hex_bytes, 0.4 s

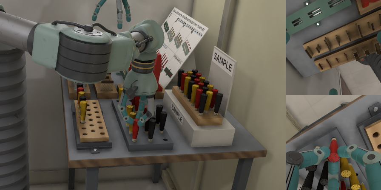R 30 466 889, 0 100 0, -69 0 73, 14, tips 0 -14 145, 14 8 145, -13 7 145. L -82 309 1416, 0 100 0, 32 0 -95, 142, tips 0 82 147, 71 -41 147, -71 -41 147. Base. Camera 557, 4 40 92, 100 -10 0

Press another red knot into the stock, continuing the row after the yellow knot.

8BA90D59E800800800E368007FF80680A80B8077F980C811800800800800800800000800800800800800800800800800800800800
